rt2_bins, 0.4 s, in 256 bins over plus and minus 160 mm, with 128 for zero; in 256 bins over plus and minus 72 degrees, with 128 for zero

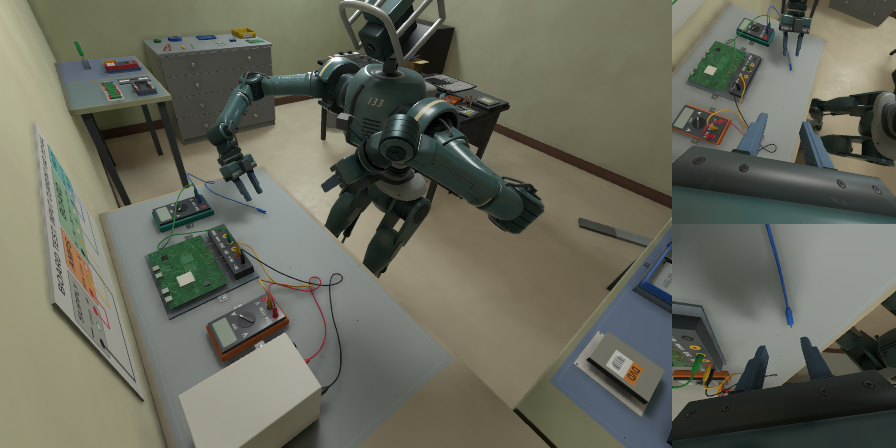R 448 -114 79, -20 51 -84, -88 -46 -7, 46. L 385 249 317, 12 -64 -76, -98 -17 -1, 46. Base. Camera 741 715 709, -46 -59 -66, -82 57 6

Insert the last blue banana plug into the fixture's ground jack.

0 115 135 98 141 140 128 149 128 128 128 128 128 128 149 128 128 128
